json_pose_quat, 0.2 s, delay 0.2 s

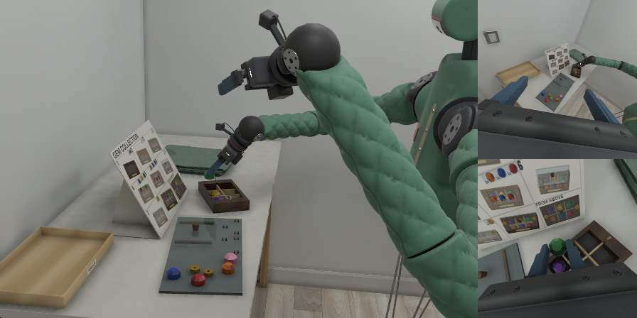R 771 -305 125, 64 -5 -77, -8 -100 0, 33. L 572 468 568, 50 -76 -41, -83 -56 2, 110. Base. Camera 478 1511 758, 10 -95 -30, -99 -12 3
{"right": {"position": [0.771, -0.305, 0.125], "rotation": [0.013, 0.940, -0.038, 0.339], "gripper": 0.033}, "left": {"position": [0.572, 0.468, 0.568], "rotation": [0.263, 0.746, -0.389, 0.473], "gripper": 0.110}, "base": [0.000, 0.000, 0.000]}

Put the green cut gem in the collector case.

{"right": {"position": [0.778, -0.377, 0.109], "rotation": [0.054, 0.930, -0.143, 0.335], "gripper": 0.023}}
